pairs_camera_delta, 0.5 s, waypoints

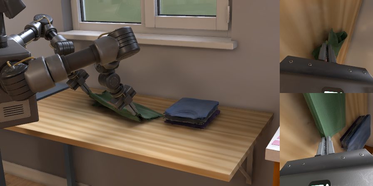R -26 83 1756, 49 67 56, 64 -71 29, 4. L -275 -7 2081, 49 67 56, 64 -71 29, 4. Base. Camera 662, -4 -95 -30

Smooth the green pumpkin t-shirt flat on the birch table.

R: position x=-17 y=+20 z=-8 rotation rx=-1.1 ry=-0.3 rz=+1.1 | L: position x=-17 y=+20 z=-8 rotation rx=-0.5 ry=-0.4 rz=+1.3 grip=-1 | base forward=+0 left=+0 turn_left=+0.0
